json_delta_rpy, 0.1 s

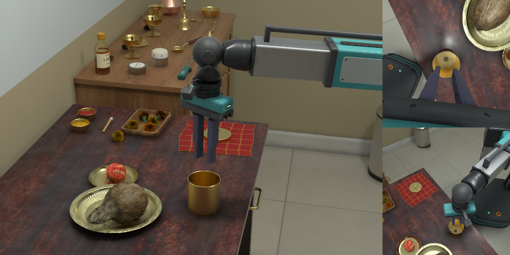R 608 -372 152, 0 0 -100, 28 -96 0, 29. Camera 1410 786 885, -50 -76 -42, -84 54 1

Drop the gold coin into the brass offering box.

{"arm": {"position": {"x": -0.1, "y": 0.0, "z": 14.0}, "grip": 0.54}}
